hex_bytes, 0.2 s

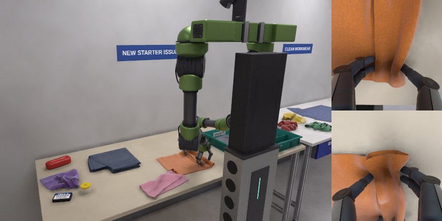R 179 794 1624, 4 100 2, 86 -4 52, 58, tips 0 -38 145, 12 37 147, -12 37 147. L 266 794 1480, 4 100 2, 86 -4 51, 53, tips 0 35 145, 12 -35 146, -12 -36 146. Base. Camera 815, 0 28 96, 100 0 0

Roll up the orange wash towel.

80382C7E28358057FFD928008D07C48007577DE8007557DE8018317E282280A801DF680073E7C58008977DF80089B7DF800800800
